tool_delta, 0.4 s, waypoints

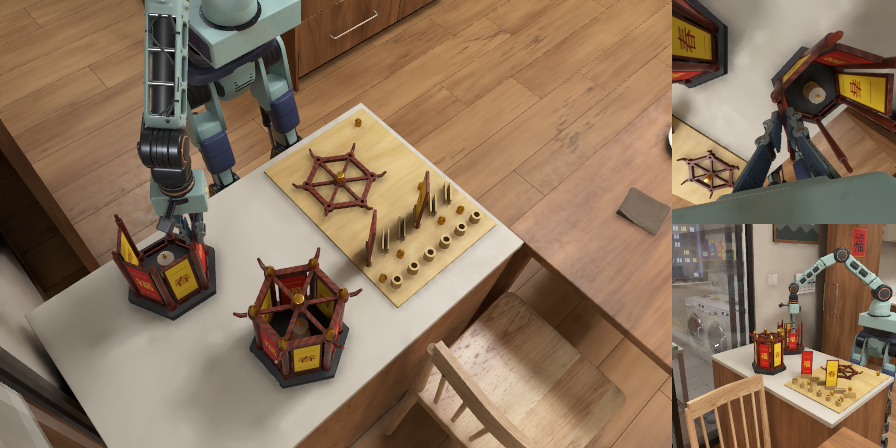R -249 1014 589, 0 100 -1, -99 0 -14, 10. Base. Camera 1190, 4 85 52, 100 -4 0

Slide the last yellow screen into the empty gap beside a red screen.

R501498450500500500500 B500500500
